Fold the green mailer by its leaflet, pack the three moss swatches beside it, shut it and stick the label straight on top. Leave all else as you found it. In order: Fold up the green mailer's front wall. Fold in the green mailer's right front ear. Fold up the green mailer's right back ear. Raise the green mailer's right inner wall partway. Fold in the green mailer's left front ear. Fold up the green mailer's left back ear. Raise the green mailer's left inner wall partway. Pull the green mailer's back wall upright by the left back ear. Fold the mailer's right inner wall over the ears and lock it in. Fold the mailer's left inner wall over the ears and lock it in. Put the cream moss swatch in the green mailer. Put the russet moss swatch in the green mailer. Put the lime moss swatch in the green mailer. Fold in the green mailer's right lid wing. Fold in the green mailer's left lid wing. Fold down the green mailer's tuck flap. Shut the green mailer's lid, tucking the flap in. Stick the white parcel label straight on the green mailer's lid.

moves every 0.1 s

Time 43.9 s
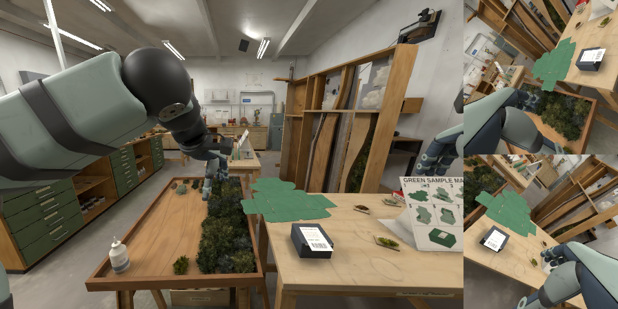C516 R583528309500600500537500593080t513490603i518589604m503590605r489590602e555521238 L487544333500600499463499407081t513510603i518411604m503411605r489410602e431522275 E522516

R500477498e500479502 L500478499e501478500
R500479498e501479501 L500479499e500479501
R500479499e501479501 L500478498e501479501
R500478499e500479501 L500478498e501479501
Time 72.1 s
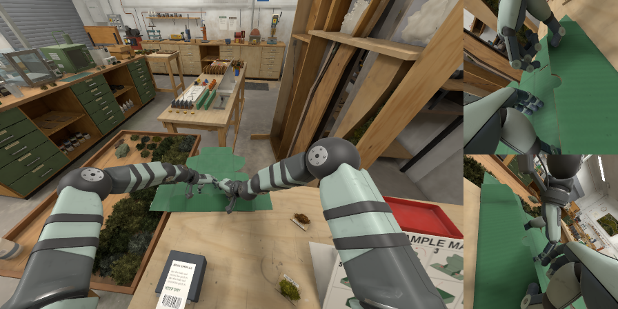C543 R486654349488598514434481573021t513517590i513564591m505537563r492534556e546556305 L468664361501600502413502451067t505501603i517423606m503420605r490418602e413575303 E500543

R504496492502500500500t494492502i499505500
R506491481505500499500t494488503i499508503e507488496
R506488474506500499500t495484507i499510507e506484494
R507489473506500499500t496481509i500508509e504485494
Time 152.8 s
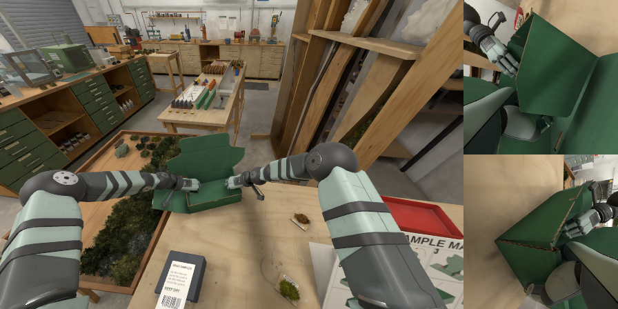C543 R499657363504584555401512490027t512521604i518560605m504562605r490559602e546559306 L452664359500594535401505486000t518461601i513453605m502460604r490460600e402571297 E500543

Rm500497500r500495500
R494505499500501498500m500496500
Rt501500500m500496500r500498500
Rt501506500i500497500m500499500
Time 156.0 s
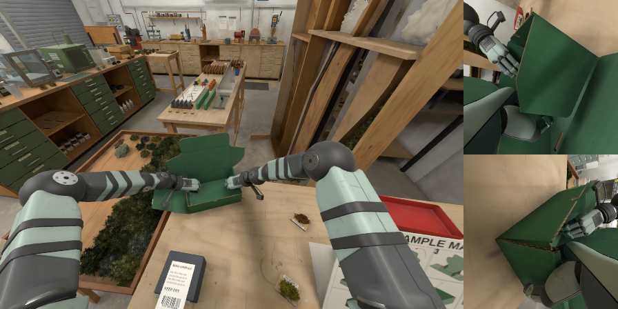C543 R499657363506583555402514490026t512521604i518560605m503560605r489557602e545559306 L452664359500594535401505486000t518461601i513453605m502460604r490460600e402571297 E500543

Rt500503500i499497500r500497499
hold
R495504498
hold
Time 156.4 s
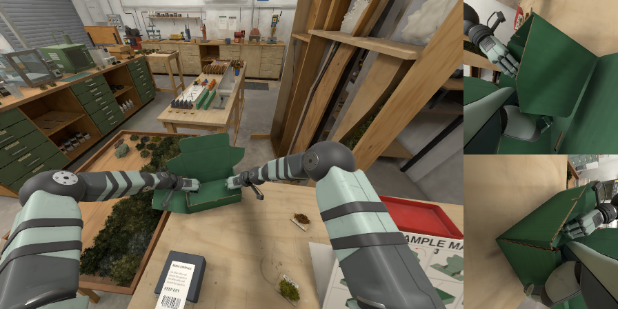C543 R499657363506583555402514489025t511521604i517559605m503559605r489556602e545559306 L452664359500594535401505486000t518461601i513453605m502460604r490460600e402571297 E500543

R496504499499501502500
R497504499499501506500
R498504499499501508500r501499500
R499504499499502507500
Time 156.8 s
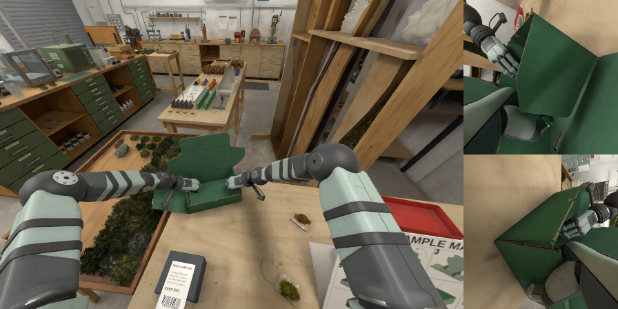C543 R499657363500584554401507489024t511522604i517559605m503559605r489556602e549561306 L452664359501594535401506487000t518461601i513453605m502460604r490460600e402571297 E500543

hold
R499504500500501501500r500498499
hold
hold
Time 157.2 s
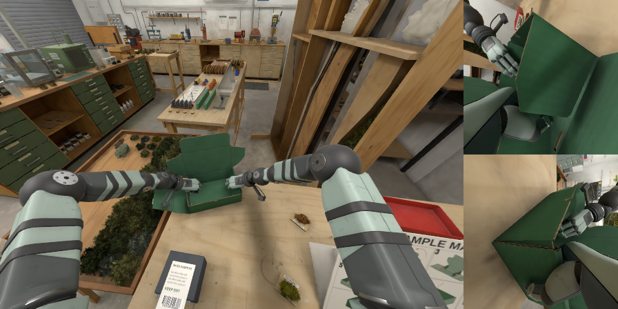C543 R499657363497585553401503490023t511523604i517558605m503559605r490556602e550562306 L453664359501594535401506487000t518461601i513453605m502460604r490460600e403571297 E500543

R501504499499501505500
R501504500498501510500t500501500
R502504500498501513500
R503503500498500514500t502506499i500496499m500497500r500499500
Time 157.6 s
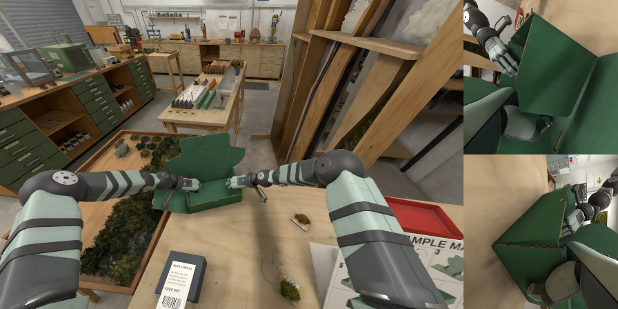C543 R499658362486585551401489490022t511523604i517557605m504558605r489556602e555566307 L453663359501594535401506487000t518461601i513453605m502460604r490460600e403571296 E500543

R503502500498500513500t502507498
R503502500498500512500t502508498i500496499m500496499r500499500
R501504500498500508500t502508498i500496499r500498499
R500506500t502509498m500497499r500497499
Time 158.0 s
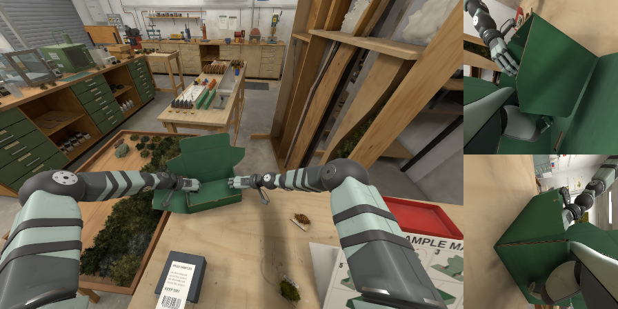C543 R500658362474583549403476490015t511526603i517553604m503555604r489557602e561573307 L452664359501594535401506487000t518461601i513453605m502460604r490460600e402571296 E500543

R499508500t503509498i500497499
R499510499t503510498i500497500m500497500
R499512499r501497499
R499514499
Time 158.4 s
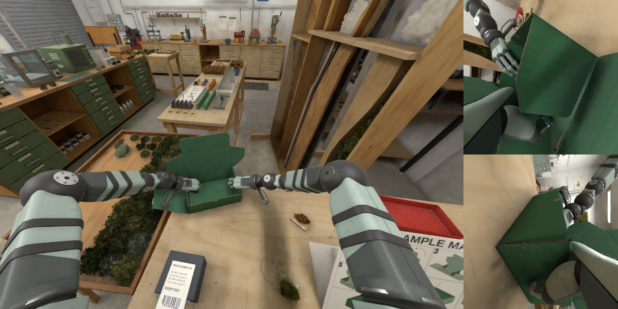C543 R499659363474583549404475491012t510527603i517551604m503554605r490556602e561574307 L452664359500594535401505486000t518461601i513453605m502460604r490460600e403571297 E500543

R499516499i500498499r500499500
R499518499
hold
hold
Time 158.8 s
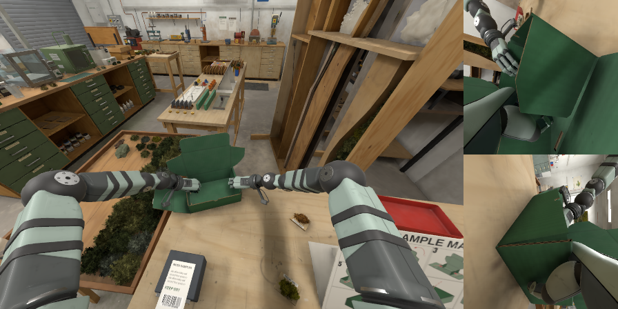C543 R499659364474583549403476491012t509527603i517550603m503553605r489556602e561575308 L452664360500594535401505486000t518461601i513453605m502460604r490460600e403572298 E500543

R498513499501499495500t505513496i500497499m500498499r500498500
R497509499502499491500t505519493i500494498m500496498
R495504499503499489500t505521492i500492497m500494498r501497499
R494500499503500489500i500492497r501497499e488485500
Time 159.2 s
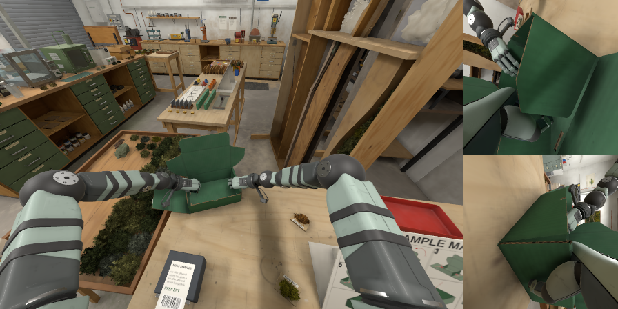C543 R500659363485585550401489490007t510530602i517548603m503551604r490554601e557569307 L452663359500594535401505487000t518461601i513453605m502460604r490460600e402571297 E500543

R494499499503500491500t505521491i500492497e490487499
R495498498502500494500t505523490i500492498m500496499
R495497498501499495500t505524490m500496499r500499500
R495497499501499496500t505525489i499491497m500495499r500499500
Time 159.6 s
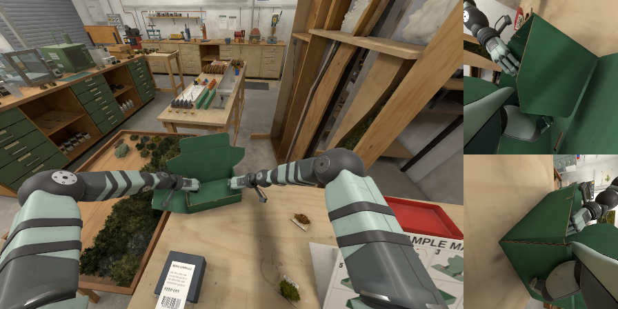C543 R500659362494585552400499491005t511531603i518547603m503550604r490552601e554565306 L452663358500594534401505487000t518461601i513453605m502460604r490460600e402571296 E500543

R494497499501499496500t504527487i499489495m501493497r500498500
R494497499501500496500t504527486i499488495
Rt504528485i500487494r500498500
R495497500500500499500t504529484m500493497r500498500
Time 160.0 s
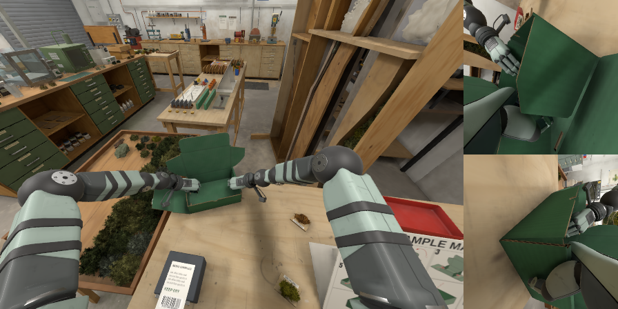C543 R500659362497585553401503490004t512531603i518547603m504549604r490551601e552563306 L452663358500594535401505487000t518461601i513453605m502460604r490460600e402571296 E500543

R495497500t504530484i500486494r500497499
Rt504530483i499486493m500492497
R495497500500500500500 Lt499486493i503514494m502504498
R496498500499500505500t502525488i496490496m500494498r500498500 L498519492t499495498i501504499m501501499
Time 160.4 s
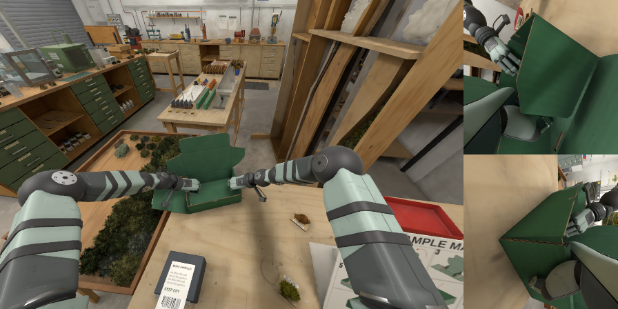C543 R500659362496585553401502490003t512531603i522545603m504548604r490551601e552563306 L452663358501594535401506487000t518462601i514453605m503460604r490460600e402571296 E500543

R497498500498500509500t501521490i495493497m500496498r500499500 L498515493497500501500t500501500i500499500m499500500
R497498500498500512500t500519492i496494498m500497499 L499511494498500501500m499500500r500499500
R497498500498500513500t501517493i499495498m500497499 L500508495499500501500t500501500i500499500m499499500
R498498500498500513500t501515494i499496498m500497499 L500504496500501501500t500502500i500498500r500498500
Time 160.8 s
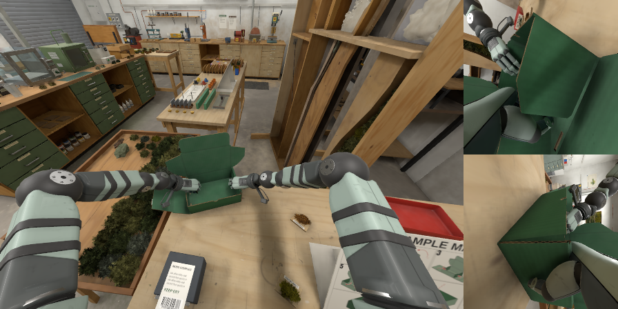C543 R500659362482585550402485490005t510530603i518546604m504549605r490552602e558568306 L452663357500594534401505486000t518463601i513452605m502459604r490460600e402570295 E500543

R498498499498500512500t501514495i499497499m500498499r500498500 L500501497500501500500t500503500i499496500m500497499r500496500
R499500499499500509500i500498499 L500500498t498510502i500492500m499491500r500493501
R499503498t502509497i500501500m500499499r500498499 Lt496517503i501488500m500487501r499489501
R500506498r500496499 Lt494521503i502492500m500488501r499486501
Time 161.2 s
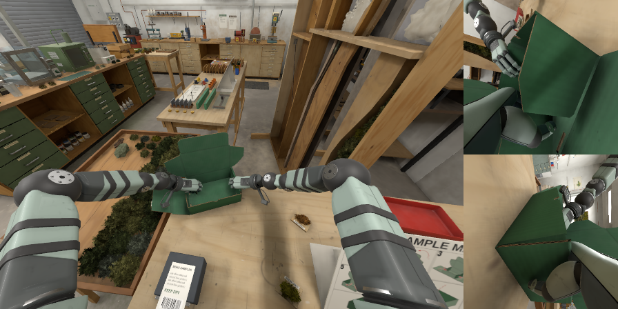C543 R499658362475583549403476491006t509529603i517546603m504550605r490553603e562573305 L453663357501594534401505487016t516474603i514442605m501449604r490451601e402569295 E500543

R501508498t502511496 Lt494520502i503497500m501490501r500490501
R501510498t503513496i500498500r500497499 Lt496516501m502495501r500493501
R501512498r500496499 Lt497510500i502501501
R501514498i500498499 Lt500498500i501501500m501499500r500498500
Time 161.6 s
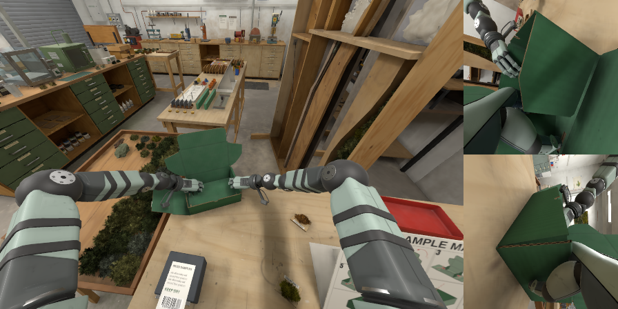C543 R499659362474583549403476491006t508529603i517546604m504550604r489553603e562574306 L453663357501594534401505487036t511490604i517441605m503442605r490442602e402570296 E500543

R501516498t505512496m500497499r500497499 Lt501494500i501500500
Rr500496499 Lt502487499i501502499m500501499
R502516498 Lt502483498i501505499m500504499r500505500
Ri500499500 Lt502488498i500504499m500503499
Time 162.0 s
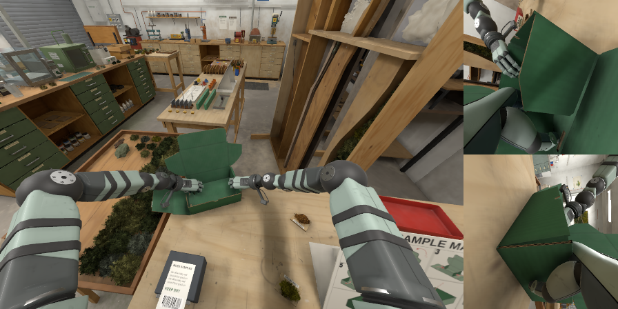C543 R499659363474583549403476491006t508529603i517545603m503549604r489553603e562574307 L452663358500594534401505487027t512483605i518444605m503444604r490443602e403570296 E500543

Lt501492499i500501500m500501500
Rt506515495i500497499m500497499
R501513499t507524491i500493497m500495498r501495498 L502500499
R500510499t507525489i499492496m500494497 L501497497
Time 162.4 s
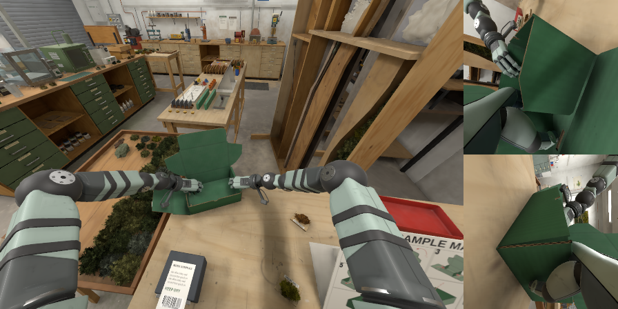C543 R499659363475584549403476491004t508530603i518544603m503549604r489553603e562574307 L452663357500594534401505487024t512481604i517444605m503444604r490446602e402570296 E500543

R499508500501500500500 L501481495t502496499i500498500m500498500r500498500
R498505500 L501464495t501503500i500495501m500495501r500494500
R497502500501500500500 L500456493t500506501i500494501m500493501r500491500e489471485
R496500500 L500458490499498499500t500504501i500497501m500497501r500495500
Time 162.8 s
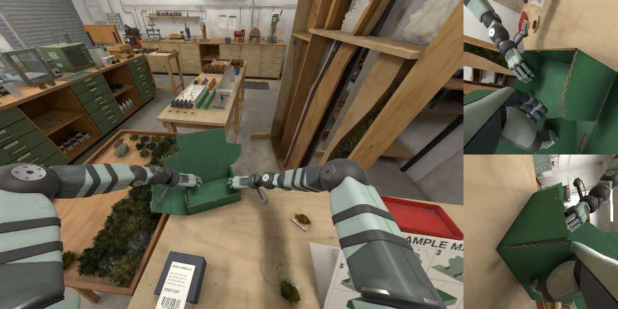C543 R498659362476584548403477492004t508530603i516545603m503549604r490553603e561573306 L452649354500594534401505487031t513482604i517439606m503439605r490439602e399561291 E500543

R497500495501503500500 L498464486494490497500t500505500i500496500m500496500r500494500
R499500488501506499500 L495470483489481494500t500507500i500493500m500494500r500493500
R500500484501508498500 L493475479487476492500t500509500i500490500m500491500r500490500
R500500483502508498500 L492478478486476491500t500511500i500489500m500489500r500489500
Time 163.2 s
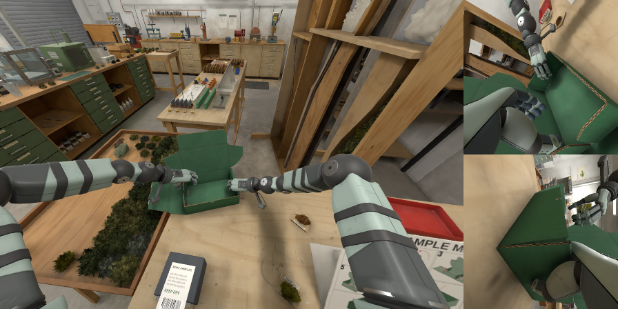C543 R498659358482584550402479500004t508531603i516545603m503550604r490554603e560569305 L450637346501598520409509460047t513490605i518430606m503431605r490430602e392553281 E500543

R500500484502508498500 L488481479486476491500
R501500485501508498500 L483483482486475492500
R501500486501509498500 L475487485490473493500m500498500
R500500485501509498500i501490496m501493497 L468490489494470494500e477508469
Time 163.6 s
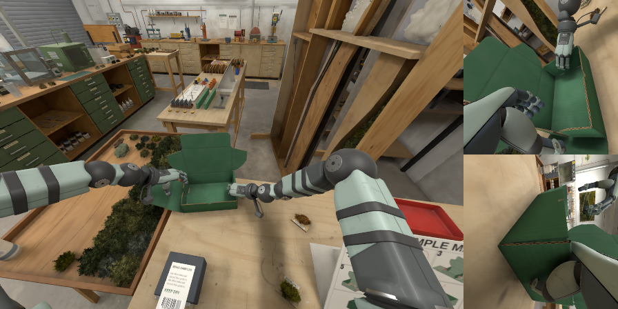C543 R499659352491584553402482512004t509531603i516546603m503550604r490553602e560564305 L441631339508600505432509427059t513496604i518425606m503425605r490424602e384551270 E500543

R500500486501508498500 L461492491496469494500
R500501488501507498500 L457493493496469495500
R501502492501505497500 L455496494496469495500
R501504495501502496500 L456500493496469495500
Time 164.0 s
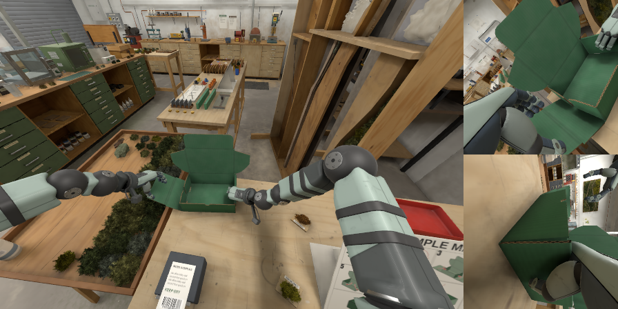C543 R499659348499584554403486520004t510531603i519546604m504550605r490553602e558562305 L423628337514599504472508404059t513497604i518425606m503425605r490424602e376557256 E500543

R501506497501500496500 L457505492496471495500
R501508498500500496500t505522490 L459510492496473496500
R502510498500500496500 L463516492495474496500
R502512498500500495500 L468520492495476496500
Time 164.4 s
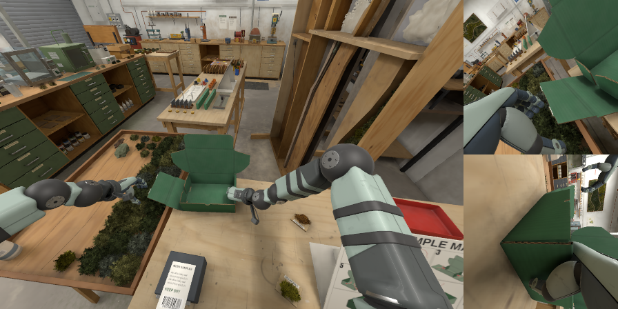C543 R499660349502584554403490520004t509531603i519546603m504549604r490553602e556561305 L406633335519598505512502401059t513497604i518425606m503425605r490424602e371565248 E500543

Rt506523489i498491496 L477525494497483498500
L486529497498491500500
L494532499499496501500
L499530500499497501500
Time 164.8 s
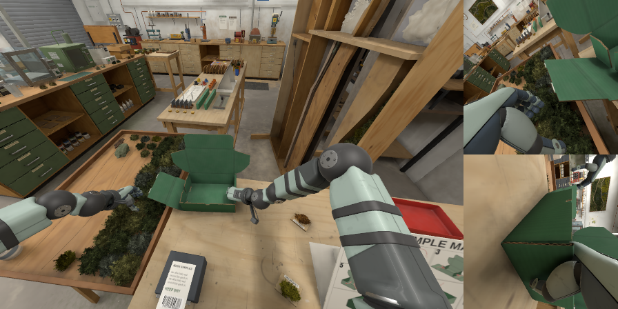C543 R499660349504584554402492520004t509531603i517546603m504549604r490552602e555560306 L400646334520598505525500403059t513497604i518425606m503425605r490424602e371568249 E500543

L500520500
hold
hold
hold
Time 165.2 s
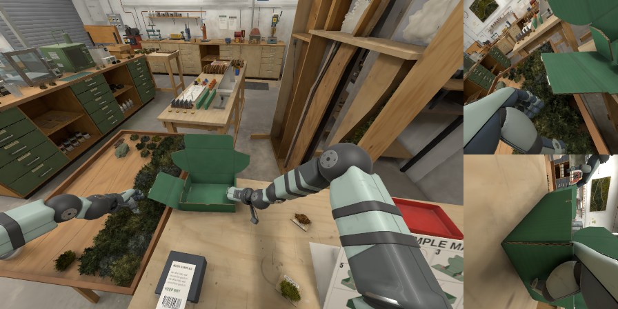C543 R499660349504584554402492520004t509531603i517546603m504549604r490552602e555560306 L400649334520598505526499404059t513497604i518425606m503425605r490424602e371568252 E500543

hold
hold
L501499500
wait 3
L509493518500502500500
L519488533501505499500
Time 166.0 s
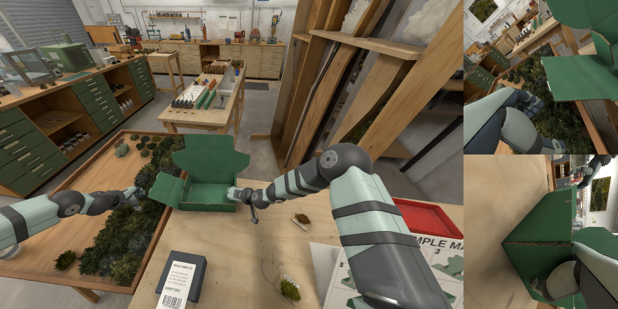C543 R499660349504584554402492520004t508531603i517546603m504549604r490552602e555560306 L403647339520598505524500403059t513497604i518425606m503425605r490424602e373565255 E500543

L528490527500504496500
L529493510500502493500
L527489499504502490500
L527487497508504488500e491513485
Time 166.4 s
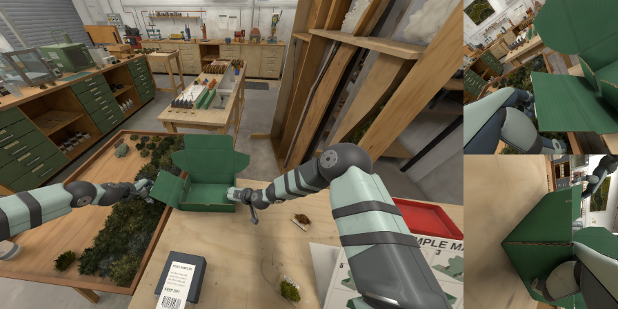C543 R498660349504584554402492520004t508531603i517546603m504549604r490552602e554560305 L414643342531595507520500402060t513497604i517425606m503424605r490424602e376561262 E500543

L531497498511508491500e492518490
L533510498513511496500e497517501
L522510499509508499500
L509505499
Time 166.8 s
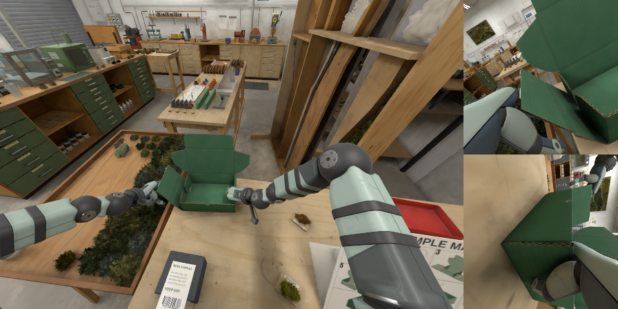C543 R498660349504584554402492520004t508531603i517546603m504549604r490552602e555560305 L425645342538591515509513401060t513497604i517425606m503424605r490424602e374567260 E500543

L502500500501501500500
hold
Li501499499
L501501500501501500500
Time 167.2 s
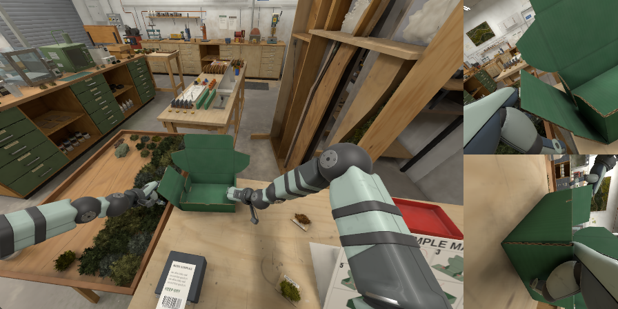C543 R498660349504584554402492520004t508531603i517546603m504549604r490552602e555560306 L425645342538591516508514401060t513497604i518424605m503424605r490424602e374567260 E500543

L507508499507510503500
L511514498513519506500
L509514500515527508500i499500501
L505509503514531510500
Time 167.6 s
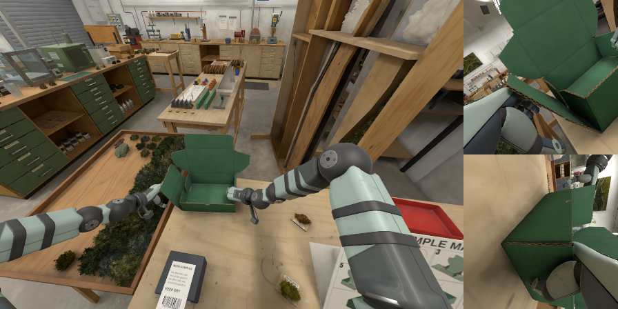C543 R499660349504584554402492520004t508531603i517546603m504549604r490552602e555560306 L428650342536591520477530407060t513497604i518423605m503424605r490424602e375571262 E500543

L506502506511534511500i500501501
L508497507509535511500
L508493507505533512500
L507489507503530512500
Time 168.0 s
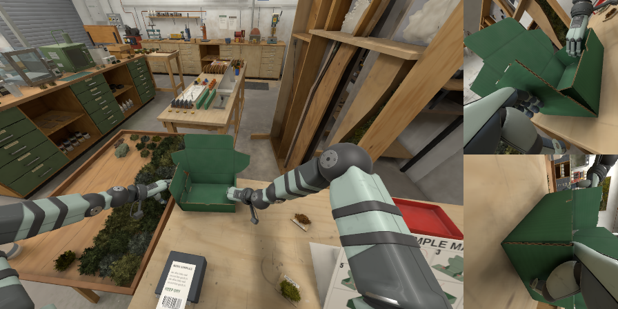C543 R499660349504584554402492520004t508531603i517546603m504549604r490552602e555560305 L431649344530594515432532433059t513497604i517425606m503424605r490424602e379567271 E500543

L506485507508528511500i500500499
L507485506513528509500
L510485507514526507500
L514485510513524507500
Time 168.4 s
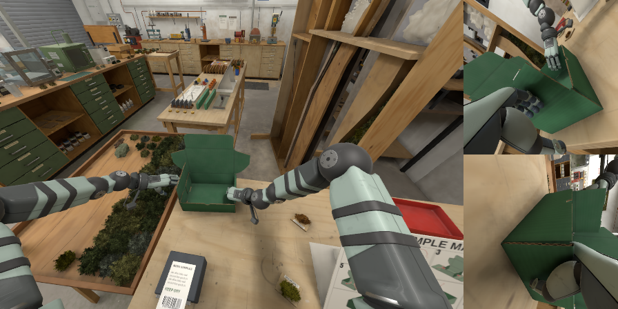C543 R499660349504584554402492520004t508531603i517546603m504549604r490552602e555560305 L434643347525595521409530470058t513497604i517427605m503425605r490424602e385562278 E500543

L518491511512520509500i501498500e517492518
L522498511512517512500t500499500m500501500r500501500e519491518
L523505511513513514500i501494500
L522511512513509514500t500498500i500494500m500502500r500502500
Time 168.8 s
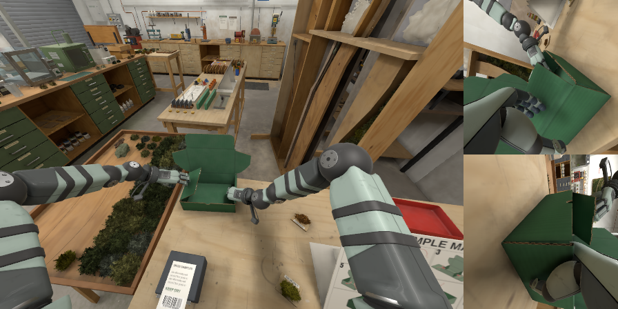C543 R499660349505584554402492520004t508531603i517546603m504549604r490552602e555560306 L441642352515593534401517497054t513496604i518433605m503426605r490425602e393558285 E500543

L517516510510503511500t500497500r500503500
L511518506507499508500t500498500i500498501r500502500
L507517503507497506500i500501501r500504500
L505516502507496505500t500493500i500506500m500502500r500505500
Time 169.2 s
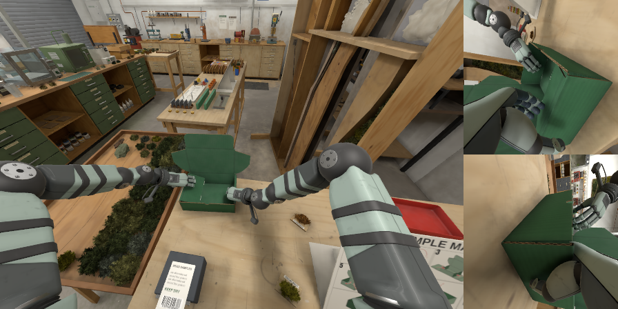C543 R498660349504584554402492520004t508531603i517546603m504549604r490552602e554560305 L445648355505589545400507499053t513494604i517429606m503428605r490429602e398557289 E500543

L503514501505497504500t501484499i500511499m500504499
L499513501503499502500t501483498i500511499m500505499r500505500
L497512501503499501500t500494500i500505500m500502500
L496512501503499500500t499505500i501500500m500499500
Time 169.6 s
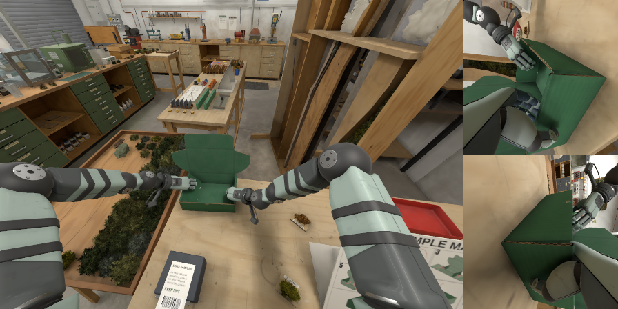C543 R498660349504584554402492520004t508531603i517546603m504549604r490552602e554560306 L445652356503586550400505498033t513480604i517436605m503432605r490434602e398559291 E500543

L496512500503499500500t499507501i500499500
L496512500503499501500
Lt500496500i500507500m500505500r500502500
L498504500r500505500
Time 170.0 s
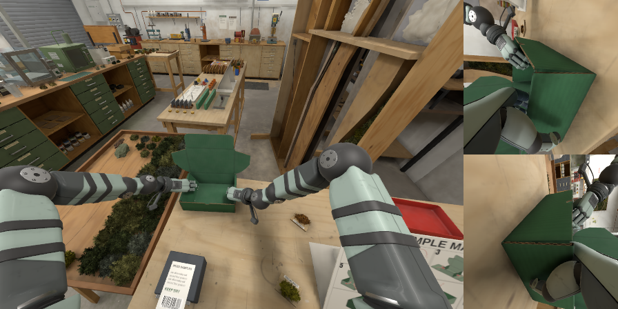C543 R498660349504584553402492520004t508531603i517546603m504549604r490552602e554560305 L445655356503585553400505498037t513483604i517436605m503433605r490436602e398562291 E500543

Lr500506500
Lt500496499i500507499m500503500r500506500
Lt500495499i500507499m500504500r500505500
Lt500503500i501500500m500502500r500497500
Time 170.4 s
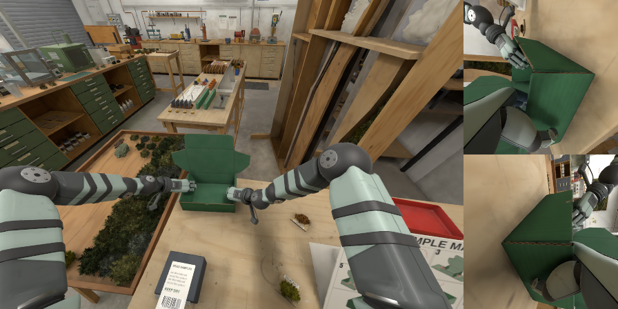C543 R498660349504584553402492520004t508531603i517546603m504549604r490552602e554560305 L444655356502585553400504497027t513478603i517439605m503438605r490442602e398562291 E500543

Lt500505501r500495500
L500501500t500504501m500500501r499500500
L502505500500500505500t500499500i500502500r500501500
L505508500500501510500t500491499i500506500m500502500
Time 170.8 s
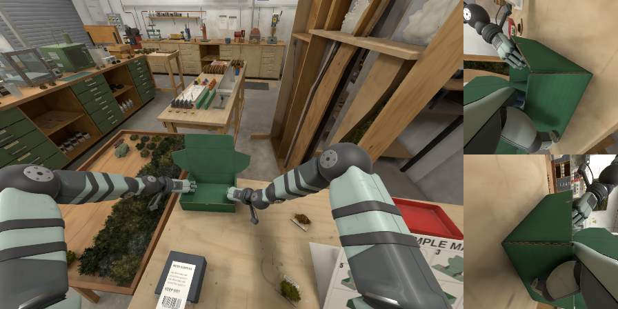C543 R499660349505584554402492520004t508531603i517546603m504549604r490552602e554560305 L445656356499585553400500498032t513481604i518437605m503438606r489440602e399562292 E500543

L506510500500501513500t501484496i500510498m500504498r500502499
L506509500501500513500t501485496i500510498m500504498r500503499
L504507500500500508500t500507501i500499500m500500501r500499500
Lt500500501i500503500m500500501r500502501
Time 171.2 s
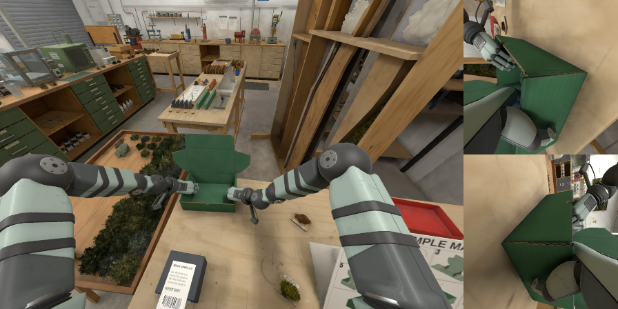C543 R499660349505584554402493521004t508531603i517546603m504549604r490552602e555560306 L446658356489583554401487499027t513478603i517438605m503440605r489441602e405559296 E500543

Lt502483495i500512498m500504499
L503506500500499502500t504466486i500520495m500509497r500503500
Lt505466483i500523492m500510496
L503506499t504469484i500523493
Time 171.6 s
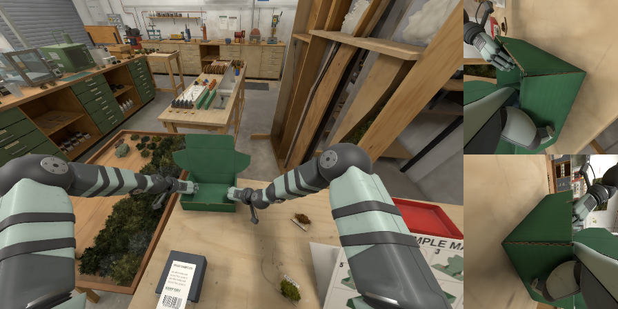C543 R499660349505584554402493521004t508531603i517546603m504549604r490552602e555560306 L446658356489584554401487499019t513473603i518440605m503441604r489443602e406559296 E500543

hold
Li499519494m501507498
L504505499m501504499
Lt505471485i499513495
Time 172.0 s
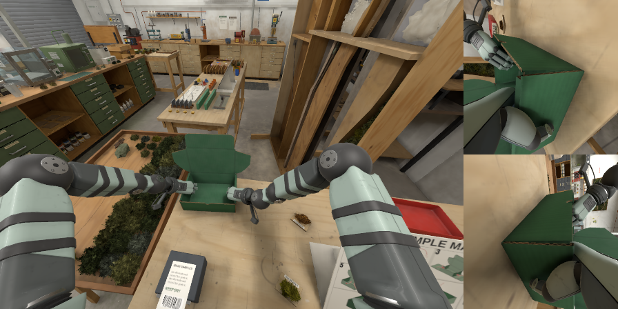C543 R499660349505584554402493521004t508531603i517546603m504549604r490552602e555560306 L445659356487583554401486498011t512470602i517447604m504446603r489444602e406558296 E500543

hold
L505504499500500498500
L504504499499500495500t505473485
L504503499499501493500
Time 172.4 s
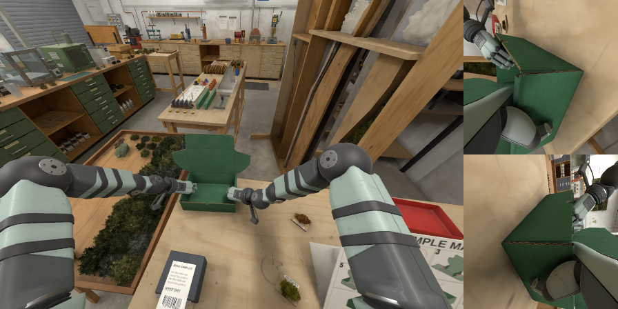C543 R499660349505584554402492521004t508531603i517546603m504549604r490552602e555560306 L445659356490584553401490498009t512468601i517447603m504446603r489444602e405559295 E500543

L504503499499501492500i500513495
L504503499500500493500
Lt506471484i500517494m500508498r500503500
L506502498500501498500t506472485r500505500
